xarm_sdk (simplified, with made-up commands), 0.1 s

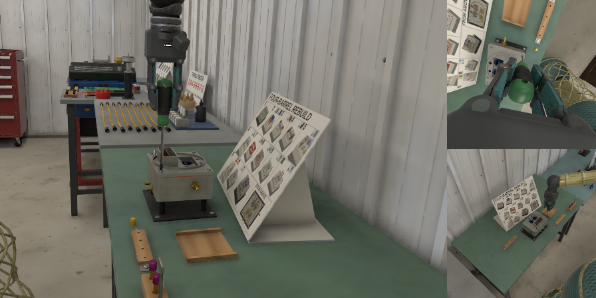R 675 9 271, -1 -1 -100, -86 -50 1, 30. Base. Camera 1010 -857 413, -21 94 -26, 97 24 6
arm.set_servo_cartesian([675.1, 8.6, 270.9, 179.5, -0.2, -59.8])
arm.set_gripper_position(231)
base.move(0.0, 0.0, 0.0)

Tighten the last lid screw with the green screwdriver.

arm.set_servo_cartesian([672.7, 9.1, 270.6, 179.5, -0.3, -32.5])
arm.set_gripper_position(0)
